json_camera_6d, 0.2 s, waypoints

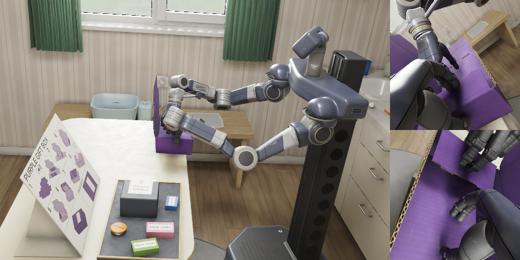R -99 18 2030, -8 90 43, -23 40 -89, 51, tips 15 14 124, 24 80 125, 6 80 125, -10 40 66, -22 39 60. L -75 34 1889, -7 74 67, -1 67 -75, 50, tips 15 -14 124, 23 -78 125, 6 -81 125, -10 -40 65, -21 -39 59. Base. Camera 1747, 7 -90 -43
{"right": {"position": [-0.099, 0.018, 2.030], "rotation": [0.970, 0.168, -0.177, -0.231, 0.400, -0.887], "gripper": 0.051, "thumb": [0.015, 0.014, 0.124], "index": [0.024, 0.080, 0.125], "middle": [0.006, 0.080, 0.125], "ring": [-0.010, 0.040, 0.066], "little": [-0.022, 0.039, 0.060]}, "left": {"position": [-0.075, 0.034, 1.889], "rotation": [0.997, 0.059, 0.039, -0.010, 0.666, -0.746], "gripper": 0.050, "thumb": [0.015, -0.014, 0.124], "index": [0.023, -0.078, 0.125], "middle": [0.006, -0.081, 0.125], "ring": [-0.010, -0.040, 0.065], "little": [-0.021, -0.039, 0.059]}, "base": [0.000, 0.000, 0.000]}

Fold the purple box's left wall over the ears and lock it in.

{"right": {"position": [-0.100, 0.032, 2.038], "rotation": [0.971, 0.159, -0.178, -0.227, 0.395, -0.890], "gripper": 0.036, "thumb": [0.014, 0.018, 0.125], "index": [0.025, 0.080, 0.125], "middle": [0.006, 0.081, 0.126], "ring": [-0.010, 0.040, 0.065], "little": [-0.021, 0.039, 0.060]}, "left": {"position": [-0.077, 0.035, 1.889], "rotation": [0.998, 0.057, 0.039, -0.009, 0.665, -0.747], "gripper": 0.034, "thumb": [0.015, -0.020, 0.124], "index": [0.023, -0.075, 0.125], "middle": [0.006, -0.076, 0.125], "ring": [-0.010, -0.040, 0.062], "little": [-0.020, -0.039, 0.056]}, "base": [0.000, 0.000, 0.000]}
